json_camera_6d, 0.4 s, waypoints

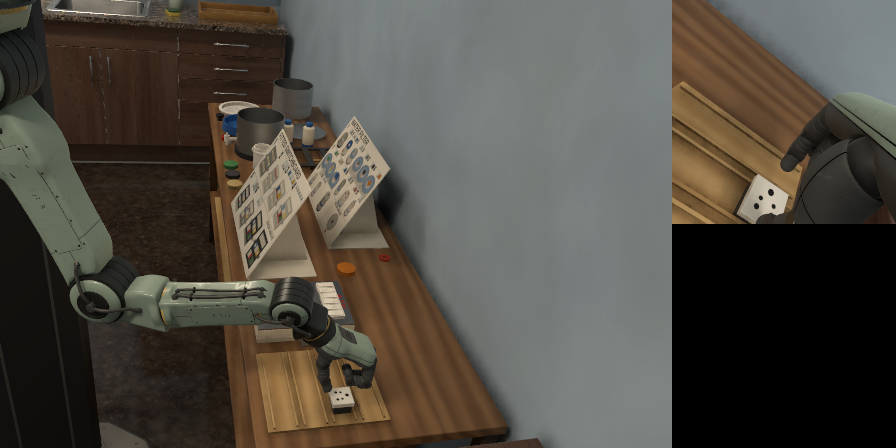R 18 320 1188, -9 86 49, 97 -4 25, 31, tips 20 21 149, 20 91 150, 8 52 90, -13 48 80. Base. Camera 927, 12 -86 -49
{"arm": {"position": [0.018, 0.320, 1.188], "rotation": [-0.233, -0.501, 0.834, 0.968, -0.037, 0.249], "gripper": 0.031, "thumb": [0.020, 0.021, 0.149], "index": [0.020, 0.091, 0.150], "middle": [0.008, 0.052, 0.090], "ring": [-0.013, 0.048, 0.080]}, "base": [0.000, 0.000, 0.000]}

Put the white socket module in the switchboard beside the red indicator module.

{"arm": {"position": [0.012, 0.347, 1.200], "rotation": [-0.233, -0.499, 0.834, 0.969, -0.045, 0.244], "gripper": 0.031, "thumb": [0.020, 0.021, 0.149], "index": [0.020, 0.091, 0.150], "middle": [0.008, 0.052, 0.090], "ring": [-0.013, 0.048, 0.080]}, "base": [0.000, 0.000, 0.000]}
